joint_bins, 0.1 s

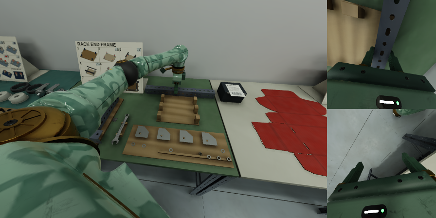R joints 41 121 -22 122 148 -99 47, 342 -457 207, 0 -1 -100, 0 100 -1, 110. L joints 93 38 -75 52 114 -111 -6, 651 379 41, 0 0 -100, 81 58 0, 40. Torso joints 220. Base. Head 42 46. Camera 179 54 449, 51 47 -72, 67 -74 0

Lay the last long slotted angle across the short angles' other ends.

129 128 127 128 128 128 128 255 131 129 128 131 132 122 133 1 128 128 128 128 128 128
